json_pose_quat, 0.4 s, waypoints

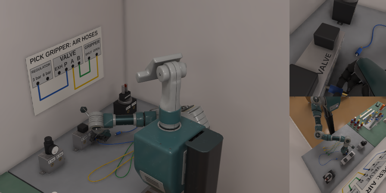R 634 -165 30, 38 20 -90, 6 -98 -19, 2, tips 17 34 106, 18 58 108, 6 45 63, -10 43 56, -22 42 51. Base. Camera -622 904 1224, 57 -66 -50, -75 -66 0
{"arm": {"position": [0.634, -0.165, 0.030], "rotation": [0.100, -0.975, -0.010, -0.197], "gripper": 0.002, "thumb": [0.017, 0.034, 0.106], "index": [0.018, 0.058, 0.108], "middle": [0.006, 0.045, 0.063], "ring": [-0.010, 0.043, 0.056], "little": [-0.022, 0.042, 0.051]}, "base": [0.000, 0.000, 0.000]}

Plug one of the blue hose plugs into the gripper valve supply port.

{"arm": {"position": [0.643, -0.163, 0.031], "rotation": [0.096, -0.975, 0.012, -0.200], "gripper": 0.000, "thumb": [0.022, 0.061, 0.088], "index": [0.024, 0.034, 0.089], "middle": [0.006, 0.044, 0.064], "ring": [-0.010, 0.043, 0.057], "little": [-0.022, 0.042, 0.052]}}
